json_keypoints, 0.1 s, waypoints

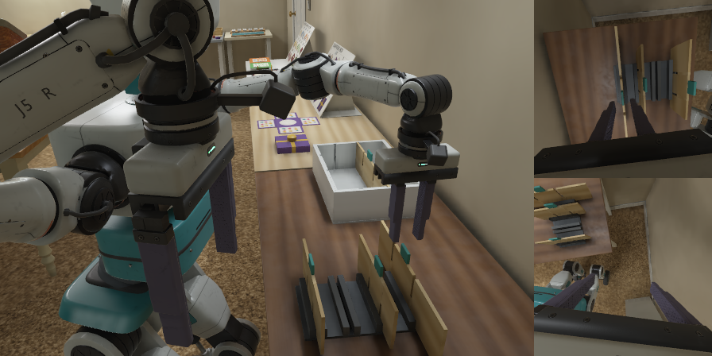R 307 -372 306, 0 0 -100, 0 -100 0, 128. L 547 -14 151, -1 1 -100, -94 -34 0, 34. Base. Camera 460 -678 592, -23 86 -45, 97 23 -5
{"right": {"points": [306.7, -371.6, 426.2, 306.7, -297.8, 306.1, 306.7, -445.8, 306.3]}, "left": {"points": [548.3, -14.3, 271.4, 521.9, -22.8, 151.5, 573.1, -4.3, 151.3]}, "base": [0.0, 0.0, 0.000]}

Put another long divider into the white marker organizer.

{"right": {"points": [306.6, -371.6, 426.7, 306.6, -297.6, 306.7, 306.6, -445.6, 306.7]}, "left": {"points": [549.9, -18.1, 266.9, 523.9, -26.2, 146.9, 575.8, -9.7, 146.9]}}
